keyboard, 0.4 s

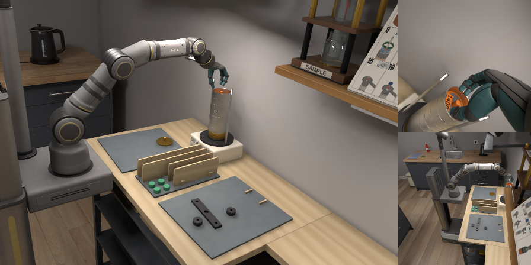R 116 497 1484, 14 99 8, 82 -16 55, 34, tips 12 16 104, 20 62 106, 5 62 105. Base. Camera 1663, 4 44 90, 100 -8 0

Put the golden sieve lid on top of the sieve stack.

> a71 f59 w12 i1 e1 l1
